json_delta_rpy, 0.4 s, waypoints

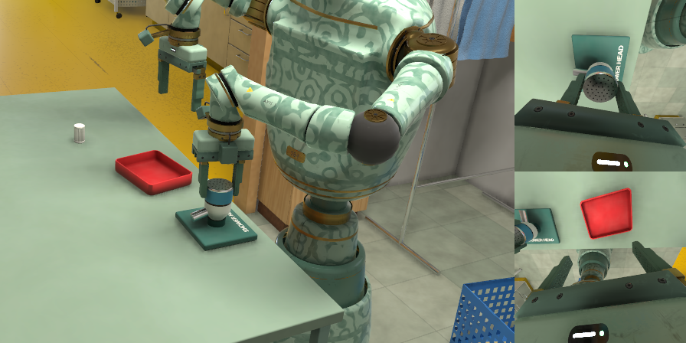R 383 -153 204, 1 0 -100, 0 -100 0, 110. L 440 70 92, 0 0 -100, -92 40 1, 55. Camera 1251 981 722, -64 -64 -43, -74 67 11

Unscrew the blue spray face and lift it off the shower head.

{"right": {"position": {"x": -0.2, "y": -0.5, "z": 0.1}}, "left": {"position": {"x": -1.3, "y": -1.4, "z": 0.6}, "rotation": {"roll": 0.4, "pitch": -0.5, "yaw": 51.2}, "grip": 0.41}}
